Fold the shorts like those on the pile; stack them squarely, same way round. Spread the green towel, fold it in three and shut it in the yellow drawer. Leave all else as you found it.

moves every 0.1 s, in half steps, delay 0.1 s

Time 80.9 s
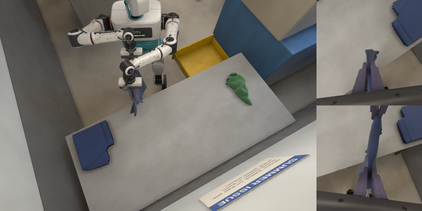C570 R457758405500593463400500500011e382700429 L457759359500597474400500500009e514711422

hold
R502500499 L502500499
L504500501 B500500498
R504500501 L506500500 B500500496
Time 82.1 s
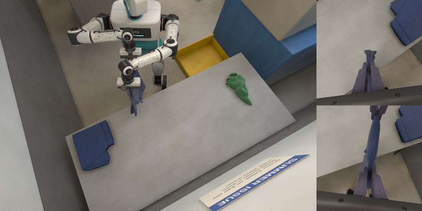C570 R455758406499593463400500501011e381700433 L455759359499597474400500501009e515711419

R522500498499494498500 L533498499500494500500 B500500483
R525498500499494498500 L535500499500494500500 B500500481
R525498500500492500500 L537500498500494500500 B500500480
R527500499500492500500 L539500498500492500500 B500500479
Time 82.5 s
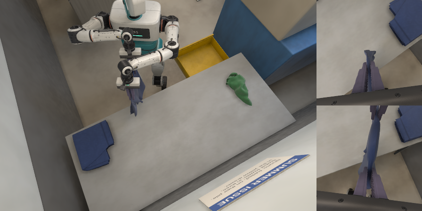C570 R455758406500593463400500502011e380700436 L454759359499597474400500502009e516711416

R529500499500492500500 L541498499500492500500 B500500478
R529498499500492500500 L543498499500492500500e538494502 B500500477
R531498500500492500500 L545498498500492500500e538492502 B500500477
R533500499498490501500 L548500500500490500500 B500500477
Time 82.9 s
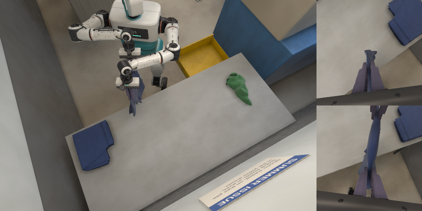C570 R454758406499593463400500503011e380701440 L453759359499597474400499502009e518711412

R535500499498490501500 L551500499500490500500 B500500476
R535500499500490500500 L551500497502490499500 B500500476
R535498499499490498500 L549498499502490499500 B500500476
R535498499499490498500 L549498499499490498500 B500500476
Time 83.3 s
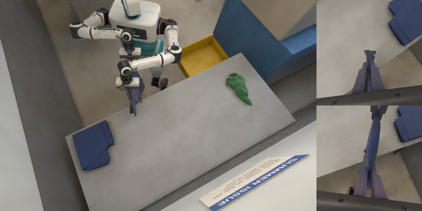C570 R454758406499593463400500502011e381701444 L453759359499597475400499502009e520711408

R535498499500490500500 L551498499499492498500 B500500476
R535500499500490500500 L551500499500492500500 B500500476
R534500497500492500500e524496498 L551500499500490500500e543498507 B500500476
R535498499500490500500 L551500499500490500500e541496508 B500500477
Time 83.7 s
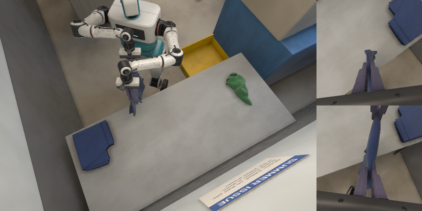C570 R454758406499593463400500502011e382701448 L454759359499597474400499502009e522712404

R535498499500490500500 L549498499500490500500 B500500478
R535498499500490500500 L549498499500490500500 B500500478
R532500497499492498500 L547498498500492500500 B500500479
R531500500499492498500 L545500498500492500500 B500500480
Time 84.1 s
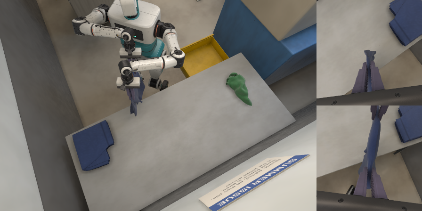C570 R455758405499593463400500501011e384701452 L454759359499597474400499502009e524712401

R529500500500492500500 L543500499500490500500 B500500481
R529498499500492500500 L543498499502492499500 B500500483
R527498499500492500500 L541498499501492498500 B500500484
R527500499500492500500 L537500500499492498500 B500500485
